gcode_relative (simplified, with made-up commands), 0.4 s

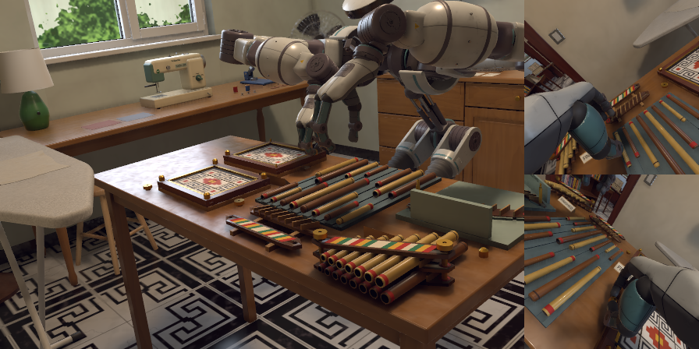R 646 199 845, 1 0 -100, 94 34 1, 2, tips 24 41 133, 27 73 136, 9 55 82. L 816 508 977, 1 0 -100, -100 -1 -1, 58, tips 22 -19 153, 30 -97 155, 6 -97 155. Base. Camera 1543 1336 1265, -50 -81 -31, -82 56 -10

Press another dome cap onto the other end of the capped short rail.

T1 G91 G1 X-12.3 Y-95.5 Z7.8 A-0.1 B0.2 C14.1 S0.0
T2 G91 G1 X0.0 Y0.0 Z0.0 A0.0 B0.0 C0.0 S57.7
